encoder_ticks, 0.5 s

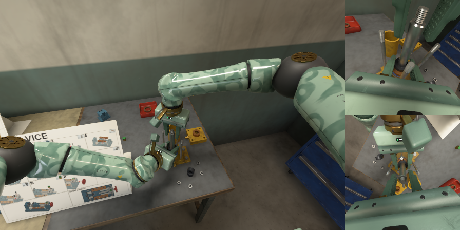R joints 97 24 -107 91 118 -88 128, 480 -96 179, -1 0 -100, 57 82 0, 32. L joints 78 9 -124 93 -3 -50 -56, 480 -97 91, 62 -63 -46, -71 -70 0, 36. Torso joints 399. Base. Head -13 44. Camera 126 -18 621, 71 -16 -69, -22 -98 0
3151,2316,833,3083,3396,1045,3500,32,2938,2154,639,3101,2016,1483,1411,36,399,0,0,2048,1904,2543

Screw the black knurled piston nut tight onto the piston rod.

3156,2315,826,3085,3395,1052,3547,7,2937,2154,639,3099,2015,1486,1412,0,399,0,0,2048,1904,2543
